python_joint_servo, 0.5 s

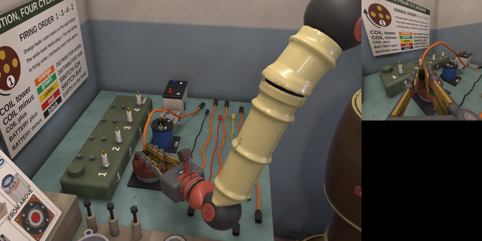R joints 12 49 38 69 -99 79 -24, 618 -404 910, 0 -99 -12, -100 0 2, 16. Torso joints 264. Base. Camera 969 184 1471, -51 -65 -55, -78 62 0
arm.servo_j([0.217, 0.858, 0.664, 1.210, -1.721, 1.371, -0.421])
arm.gripper.move(0.016)
torso.move(0.264)
base.move(0.000, 0.000, 0.000)

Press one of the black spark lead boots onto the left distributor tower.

arm.servo_j([0.217, 0.878, 0.666, 1.199, -1.714, 1.352, -0.412])
arm.gripper.move(0.010)
